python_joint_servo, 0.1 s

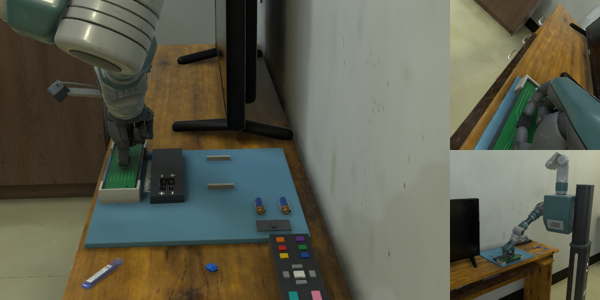R joints 75 33 -114 109 55 -28 14, 404 51 29, 3 1 -100, 21 98 1, 10, tips 18 29 107, 18 63 108, 6 44 64, -11 42 57, -22 41 52. Torso joints 625. Base. Camera 253 -1047 516, 27 88 -39, 95 -30 -1
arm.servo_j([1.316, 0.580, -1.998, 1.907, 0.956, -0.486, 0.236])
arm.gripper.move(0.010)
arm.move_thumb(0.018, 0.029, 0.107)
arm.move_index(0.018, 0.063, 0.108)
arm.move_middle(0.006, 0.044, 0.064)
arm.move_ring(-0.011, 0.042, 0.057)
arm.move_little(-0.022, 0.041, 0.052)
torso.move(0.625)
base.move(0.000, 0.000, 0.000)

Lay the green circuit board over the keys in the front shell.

arm.servo_j([1.348, 0.567, -2.038, 1.874, 1.084, -0.430, 0.166])
arm.gripper.move(0.000)
arm.move_thumb(0.018, 0.032, 0.105)
arm.move_index(0.018, 0.058, 0.107)
arm.move_middle(0.007, 0.044, 0.064)
arm.move_little(-0.021, 0.041, 0.053)
